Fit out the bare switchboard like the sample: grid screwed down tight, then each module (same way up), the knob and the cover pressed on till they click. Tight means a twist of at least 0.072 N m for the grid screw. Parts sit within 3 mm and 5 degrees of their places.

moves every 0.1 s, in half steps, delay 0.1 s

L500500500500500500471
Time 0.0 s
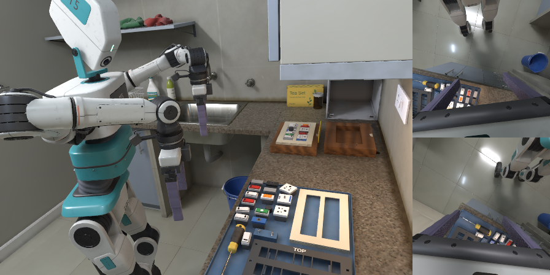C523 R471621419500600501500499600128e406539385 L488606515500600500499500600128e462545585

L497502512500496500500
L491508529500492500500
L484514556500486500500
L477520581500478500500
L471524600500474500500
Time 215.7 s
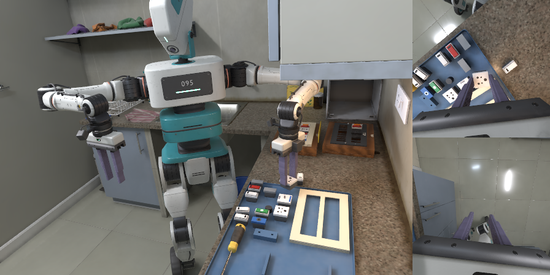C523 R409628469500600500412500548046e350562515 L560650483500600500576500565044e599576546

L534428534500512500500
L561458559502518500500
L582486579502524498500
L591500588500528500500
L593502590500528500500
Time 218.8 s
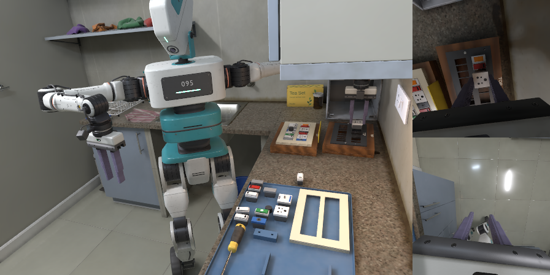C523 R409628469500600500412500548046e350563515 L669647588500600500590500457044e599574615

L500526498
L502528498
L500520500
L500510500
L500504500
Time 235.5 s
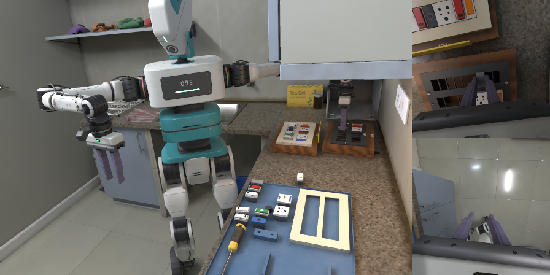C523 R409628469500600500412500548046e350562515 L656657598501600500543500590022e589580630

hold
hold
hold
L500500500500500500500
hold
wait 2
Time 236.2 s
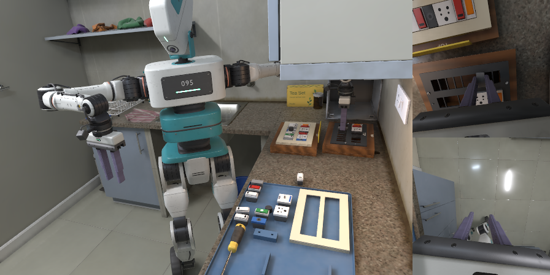C523 R409628469500600500412500548046e350562515 L656657598501600500543500590022e588579630

L500500500500500500510
L500500500500500500505
hold
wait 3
L500492500
L498470500500500502500
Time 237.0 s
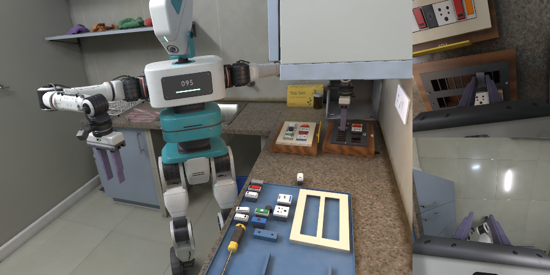C523 R409628469500600500412500548046e350562515 L656657598501600500543500590027e588579630

L494448497500502502500
L486434486500506500500
L468438468500512500527
L438466439500522500500
L414490418500530502500e487502514
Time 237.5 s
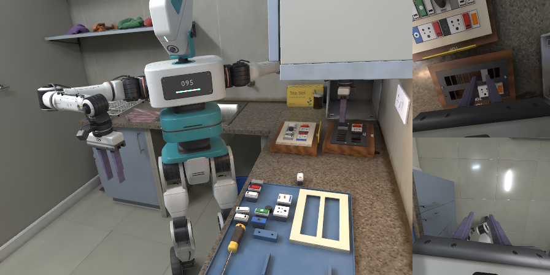C523 R409628469500600500412500548046e350562515 L652643594500600500548500588027e587575632

L407500408500534502500e493508507
L406502406498534502500e504508496
L404502407498534502500
L402502407500536502500
L402500405500536502500
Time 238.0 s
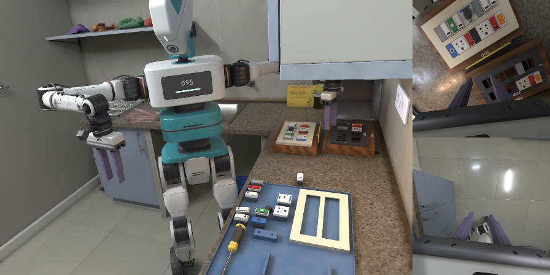C523 R409628469500600500412500548046e350562515 L627642569501600500572499569054e587575633

L404502405498534502500e535504456
L404502407498534502500e541504441
L404500407498534502500e546496426
L405500409498534502500e546492412
L403500409498534502500e543492402
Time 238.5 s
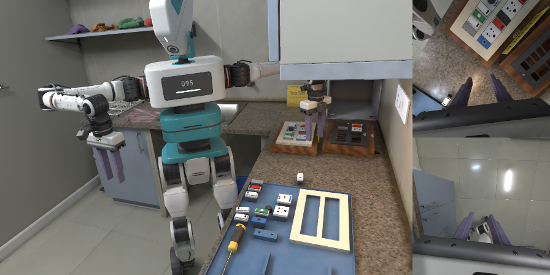C523 R409628469500600500412500548046e350562515 L601642543501600500591499541054e597574618

L401500413500534502500e539494389
L399500415500534500500
L398502417498534500500
L396500420498534502500
L394500422498534502500
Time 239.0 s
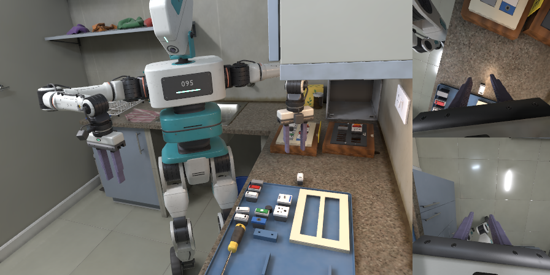C523 R409628469500600500412500548046e350562515 L573642519501600500600499509054e607572585

Re500500500 L392500424498534502500e478486362
L391500426500534502500
L393498426500534500500
L395502430498534500500
L411512442498528502500
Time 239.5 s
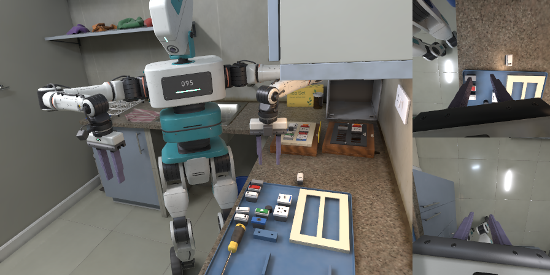C523 R409628469500600500412500548046e350562515 L543642498501600501597499476054e599570546

L445534464498516502500
L478550482498508502500e483516478
L495548495
L500536500498500500500
L502518500
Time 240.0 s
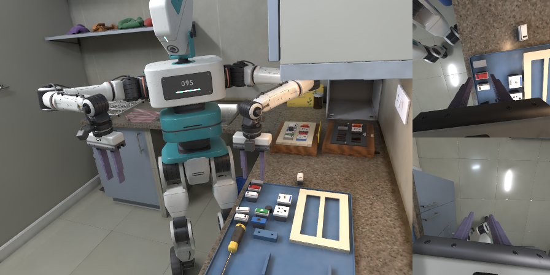C523 R409628469500600500412500548046e350562515 L530651489500600501592500462054e590573532

hold
hold
hold
hold
L500516500
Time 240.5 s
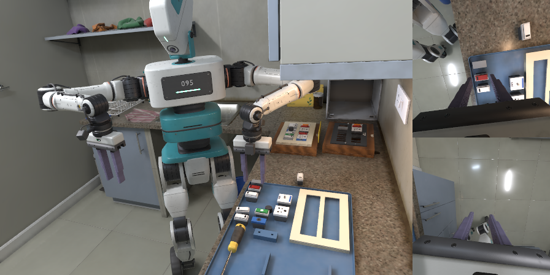C523 R409628469500600500412500548046e350562515 L530654489500600500593500462054e590574532

L502530500
L502534500
L500528500
L500518500
L500510498
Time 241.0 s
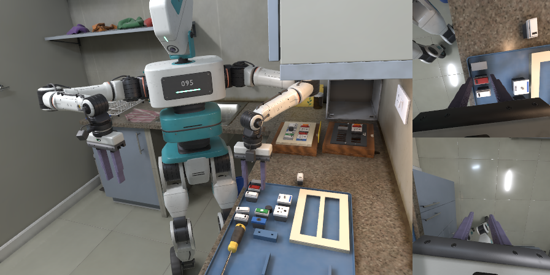C523 R409628469500600500412500548046e350562515 L530661489500600500593500462054e590577531

L500504500
hold
L500500500500500502460
L500500500500500502460
L500500500500500500460
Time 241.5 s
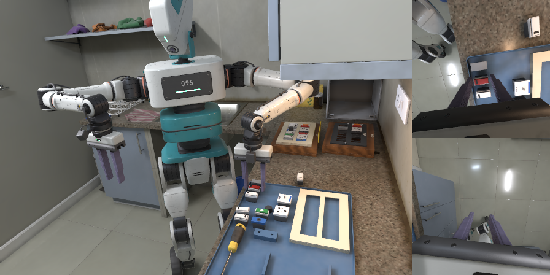C523 R409628469500600500412500548046e350562515 L530662489499600500593501462054e590578532

hold
hold
L500500500500500500490
L500500500500500500490
L500500500500500500490
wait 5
L500478500
L500454500
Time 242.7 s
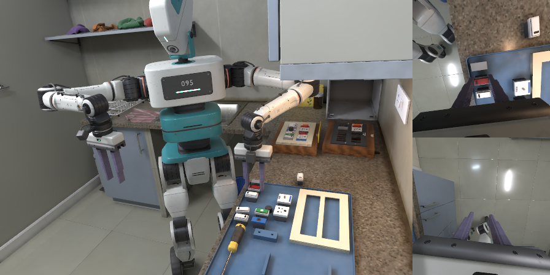C523 R409628469500600500412500548046e350562515 L530662489500600500593500462044e590578532

L502428500
Re500502500 L504410504500498500500e507456507
L522414516500484500500
L548430531502468500500
L578460549502448500500
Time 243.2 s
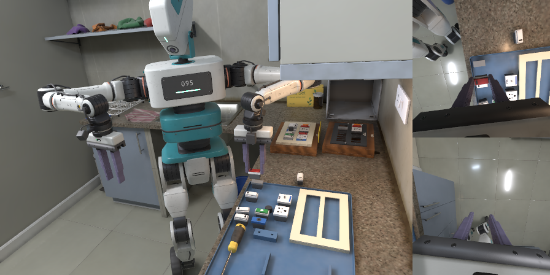C523 R409628469500600500412500548046e350562515 L532642490500600499594500467044e593569535

L600490565502434500500
L609500570502428500500
L611502572502426500500
L611502572502426500500
L609500572502426498500
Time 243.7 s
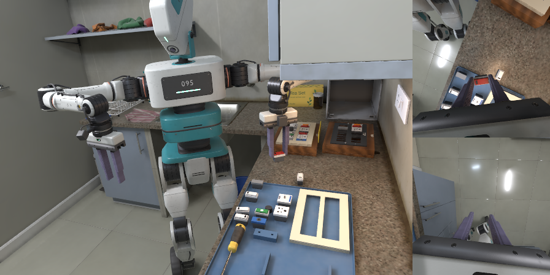C523 R409628469500600500412500548046e350562515 L559637507499600499596501528044e606570567

L609500570502426498500
L611500570502428500500
L613500571502428500500e478514607
L611500570502426498500e473518594
L609500570502426498500
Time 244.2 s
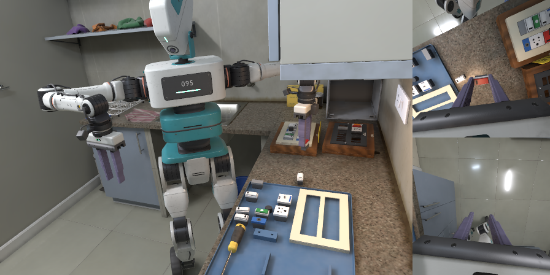C523 R409628469500600500412500548046e350562515 L590637527499600500554501584044e604573601

L611500570502428498500
L611502570500428498500
L611500570500426498500e479506541
L611498570502426498500e485510526
L611500570502428498500e491508513
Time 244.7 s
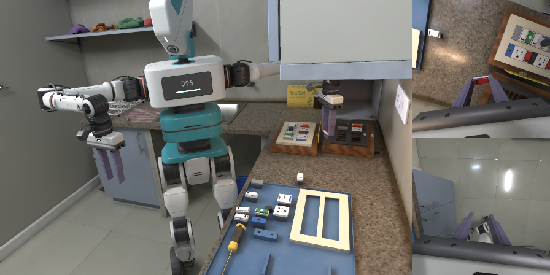C523 R409628469500600500412500548046e350562515 L620637547499600499485500599044e597576619

L611500570502428498500
L613500569500426498500
L611500568500428498500
L604504562502432498500
L576522543502452498500
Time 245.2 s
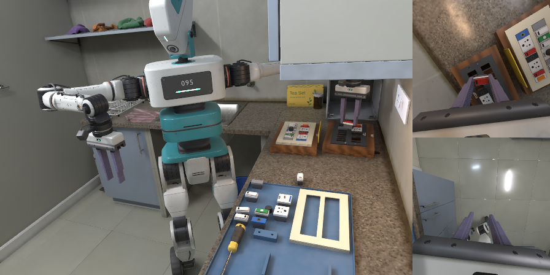C523 R409628469500600500412500548046e350562515 L651637568499600499424499565044e597576619

L543540523502474496500e508508485
L519544506502490496500e505512491
L506538499
L500522498
hold
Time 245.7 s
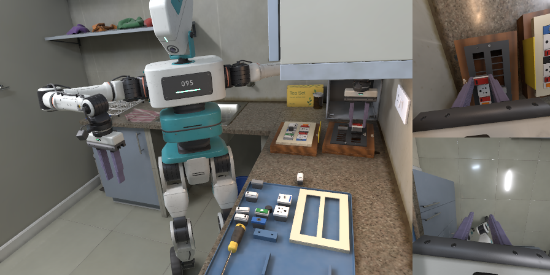C523 R409628469500600500412500548046e350562515 L662647575500600500410500543044e599577615

L500500498
hold
hold
hold
L500512500
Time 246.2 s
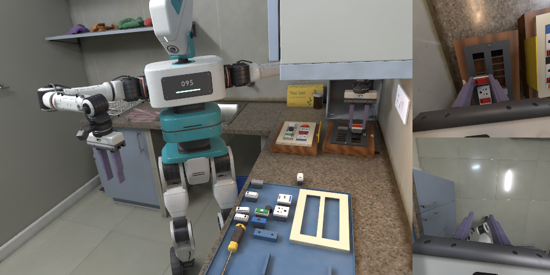C523 R409628469500600500412500548046e350562515 L662647574500600500410500544044e599577615

L500524498
L500526498
L500522498
hold
L500502498
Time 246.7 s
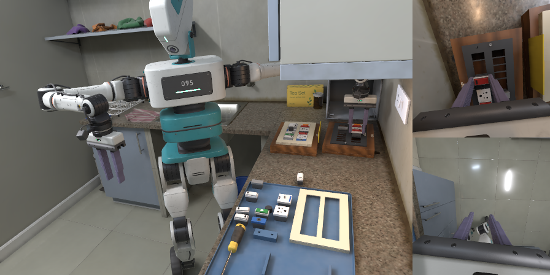C523 R409628469500600500412500548046e350562515 L662653574500600500410500543044e599577614

hold
hold
L500512498
L500522498
L500528498
L500530498498500502500
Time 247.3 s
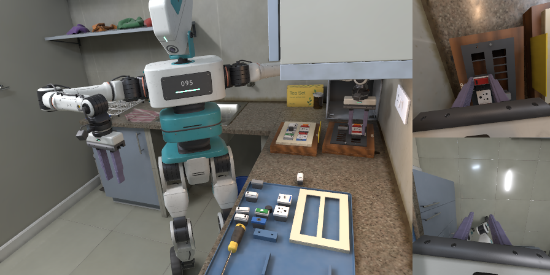C523 R409628469500600500412500548046e350562515 L662655574501600501410500544044e599577614

L500534498
L500540498
L500534498
L500528498
L500516498
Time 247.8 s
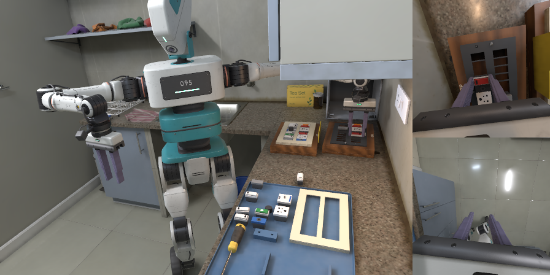C523 R408628469501600500412500548046e350562515 L662657574501600500410500543044e600577613

L500502498
L500500498
hold
hold
hold
L500500498500500502510
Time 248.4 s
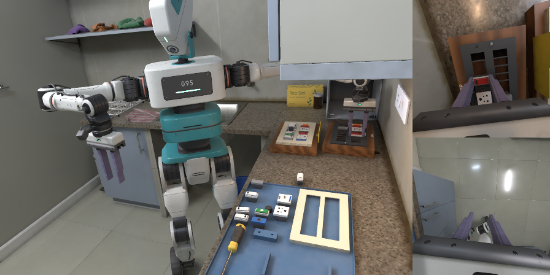C523 R409628469500600500412500548046e350562515 L662657574501600500410500543044e599577614

L500500498500500502505
hold
hold
hold
hold
L500490500
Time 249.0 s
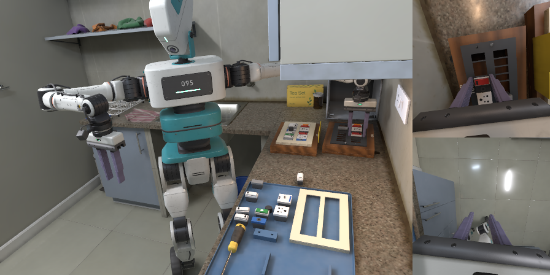C523 R409628469500600500412500548046e350562515 L662657574500600500410500544049e600577613

L500470500
L496448496500502500500
L487432489500504500500
L466442468500510500482e497500508
L436470437500520500500e493508511
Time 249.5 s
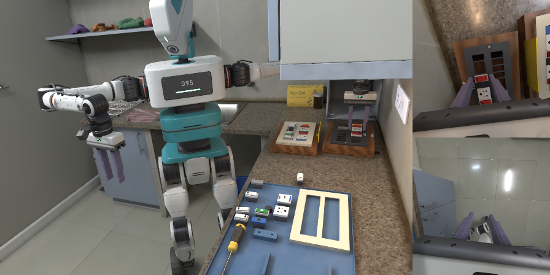C523 R409628469500600500412500548046e350562515 L661646573500600500411500545049e599576615

L416490417500528500500
L407498412500530502500
L405502412500530502500
L407502410498530502500
L407502410498528502500
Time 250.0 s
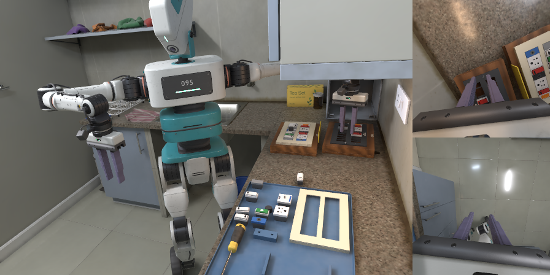C523 R409628469500600500412500548046e350562515 L639642551501600501424500565031e599576615

L405502410500528502500e520498451
L407500410500530502500e522498443
L407500410498530502500e521494435
L407500410498530502500
L409500410498530502500
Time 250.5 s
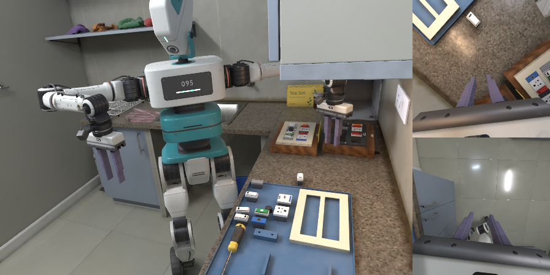C523 R409628469500600500412500548046e350562515 L613642526501600500446500584031e604574601

L409500412500528502500
L407500412500528500500
L407500410498530500500
L409500410498530502500e487486393
L409500412498530502500e479484392
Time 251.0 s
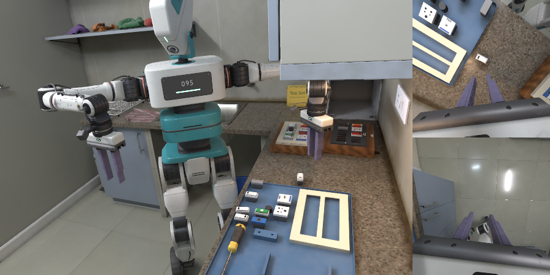C523 R409628469500600500412500548046e350562515 L587642501501600500472500596031e607571573

L409500412498530500500
L409500412500528500500
L407500410500528500500
L407500410498530500500
L409500412498530500500e430496403
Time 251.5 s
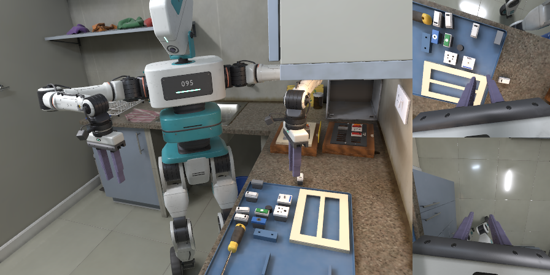C523 R409628469500600500412500548046e350562515 L562642476500600501500499600031e597568541

L409498412498530500500e421496409
L409498410498530500500e412500416
L411502412498528500500e405504425
L416504415498526500500
L434518435498522500500
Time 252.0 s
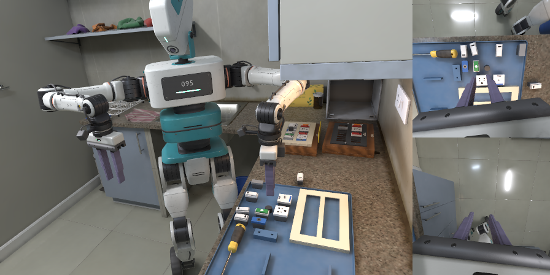C523 R409628469500600500412500548046e350562515 L536642451500600501528499596031e573568516

L466540464496512500500
L490552485496504500500
L500546496
L500530498
L502514500
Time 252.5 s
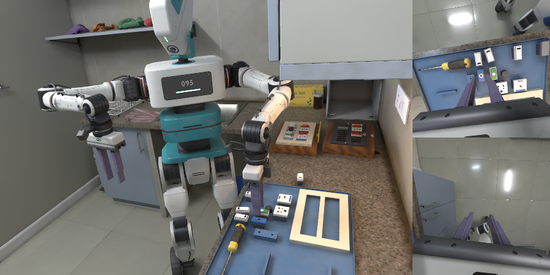C523 R409628469500600500412500548046e350562515 L527652442500600500538500592031e559575509

L502502500
hold
hold
L500500500
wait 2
L500516500
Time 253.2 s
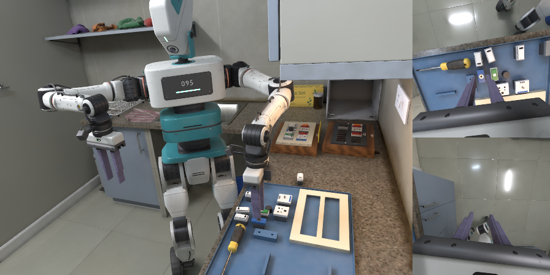C523 R409628469500600500412500548046e350562515 L527654442500600500538500592031e560576509

L500532500
L498534500502498500500
L498528500
L500518500
L500512500
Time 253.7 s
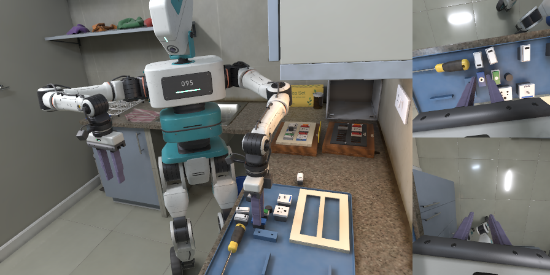C523 R409628469500600500412500548046e350562515 L526661442500600501537499593031e558579508

hold
L500500500
L500498500500500500469
hold
hold
L500500500
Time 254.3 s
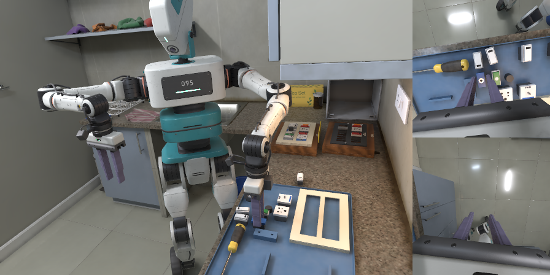C523 R409628469500600500412500548046e350562515 L526662442500600501537499593031e558580508

hold
hold
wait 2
L500480500
L500454500e508472501
L500426500e510458503
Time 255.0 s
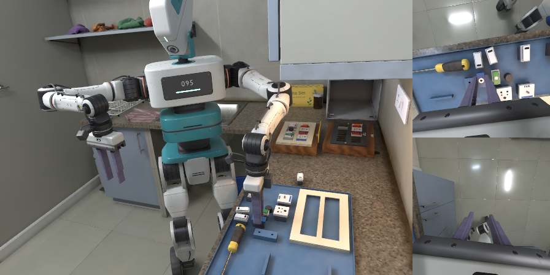C523 R409628469500600500412500548046e350562515 L526658442500600500537500593022e558579508

L504410504e513454505
L520412520e534454516
L543432541e562460533
L572462564500502502500e593476556
L590488580e603490570
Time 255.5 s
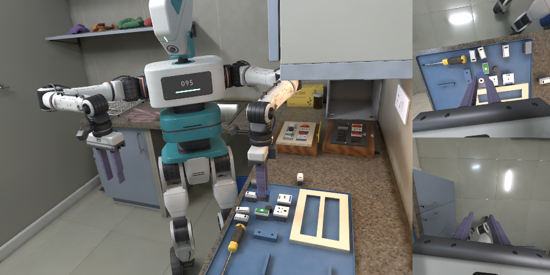C523 R409628469500600500412500548046e350562515 L533637448500600499538500593022e567567512

L597500589
L599502591502502500500
L599502589
L599502589
L599502589
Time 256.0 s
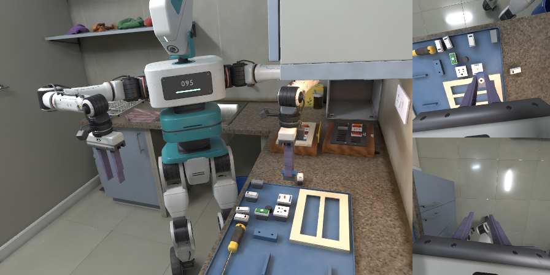C523 R409628469500600500412500548046e350562515 L560637472500600499539501592022e594567537

L597502589502502500500e547502605
L597502589
L597500589
L599500587502502498500
L599500587
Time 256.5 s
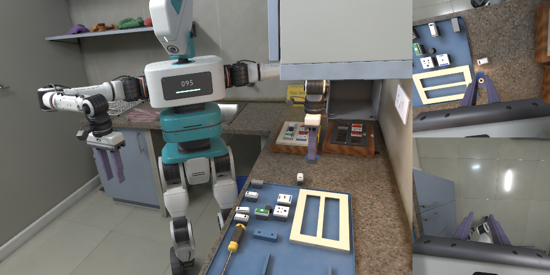C523 R409628469500600500412500548046e350562515 L588637498499600499540501592022e606569568

L597500589
L597500587502502500500
L599500587
L599500587
L597500587e482516567
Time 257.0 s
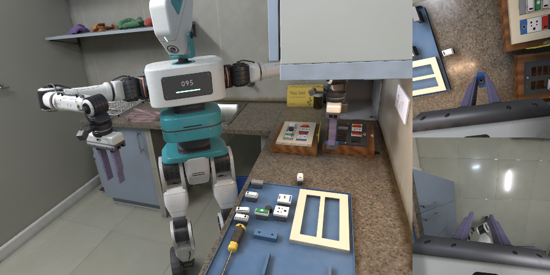C523 R409628469500600500412500548046e350562515 L615637523499600500541500591022e606573595

L597500587500502498500e482518556
L599500587
L597500589
L597500587502502498500
L592504582
